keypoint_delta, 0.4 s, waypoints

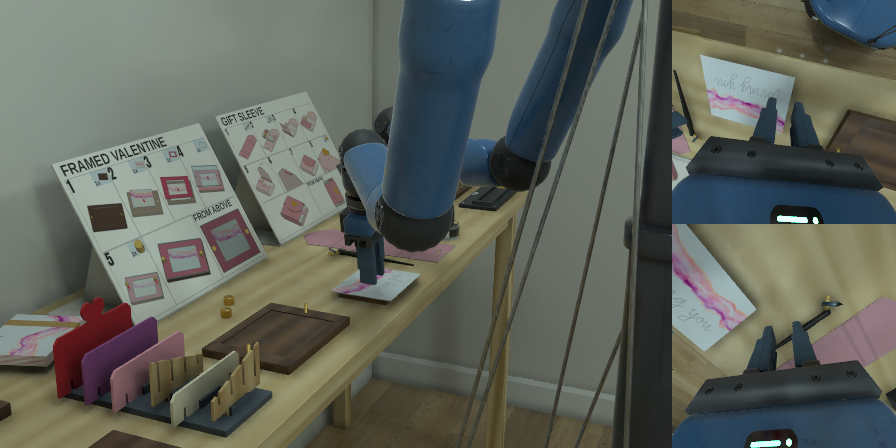R 63 515 1670, -21 98 -2, -62 -12 78, 25. L 61 511 1453, 8 98 17, -42 19 -89, 23. Base. Camera 1371, 0 28 96, 100 0 0

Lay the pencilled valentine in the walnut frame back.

R515499486513502503486497466 L500500500 B500500500
